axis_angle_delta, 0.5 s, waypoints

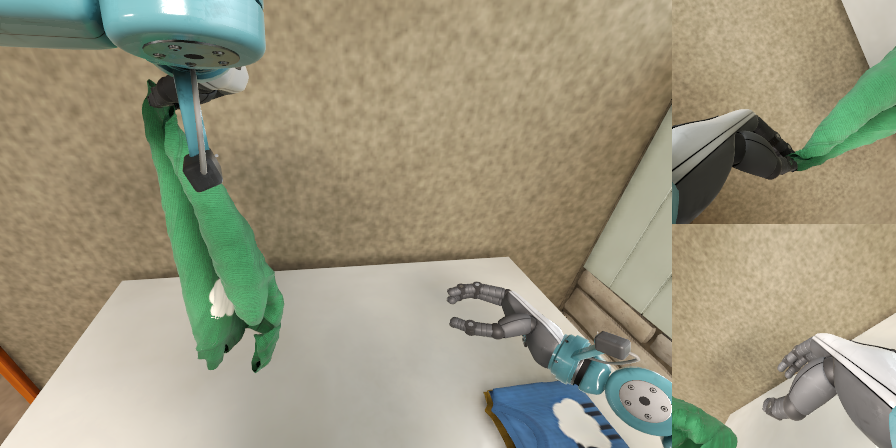R 451 -239 1121, 34 93 -14, 94 -35 0, 44, tips 15 17 124, 21 77 126, 4 76 125. L 486 134 1438, 50 79 -34, -85 53 -1, 0, tips 15 -40 125, 22 -51 126, 8 -52 126. Base. Head -6 32. Camera 126 -10 1492, 85 -9 -52, -10 -99 0

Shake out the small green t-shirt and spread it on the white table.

right position: 0.0 0.1 0.0; rotation: -0.79 0.54 -0.29 0.6; thumb: 0.0 0.0 0.0; index: 0.0 0.0 0.0; middle: 0.0 0.0 0.0
left position: 2.3 -3.4 -4.9; rotation: 0.50 0.83 -0.24 0.7; thumb: 0.5 -3.6 -1.9; index: -0.3 2.6 -1.4; middle: -0.3 1.3 -0.7
base: -0.1 0.1 0.0
